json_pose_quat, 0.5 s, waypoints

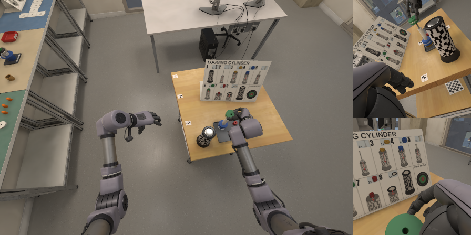R 489 -396 1079, 41 27 -87, 47 -88 -6, 33, tips 14 13 124, 23 77 125, 5 45 62, -12 43 55, -28 40 51. L 496 80 1104, 0 0 -100, -31 95 0, 96, tips 15 12 123, 26 -105 124, 5 -106 125, -16 -106 122, -40 -102 103. Base. Head -11 66. Camera 219 -12 1802, 40 -8 -91, -20 -98 0
{"right": {"position": [0.489, -0.396, 1.079], "rotation": [0.088, -0.940, -0.227, -0.240], "gripper": 0.033, "thumb": [0.014, 0.013, 0.124], "index": [0.023, 0.077, 0.125], "middle": [0.005, 0.045, 0.062], "ring": [-0.012, 0.043, 0.055], "little": [-0.028, 0.040, 0.051]}, "left": {"position": [0.496, 0.080, 1.104], "rotation": [0.000, 0.159, -0.987, 0.001], "gripper": 0.096, "thumb": [0.015, 0.012, 0.123], "index": [0.026, -0.105, 0.124], "middle": [0.005, -0.106, 0.125], "ring": [-0.016, -0.106, 0.122], "little": [-0.040, -0.102, 0.103]}, "base": [0.000, 0.000, 0.000], "head": [-0.198, 1.149]}

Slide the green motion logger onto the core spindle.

{"right": {"position": [0.488, -0.396, 1.063], "gripper": 0.018, "thumb": [0.019, 0.043, 0.118], "index": [0.021, 0.048, 0.117], "little": [-0.027, 0.040, 0.051]}}
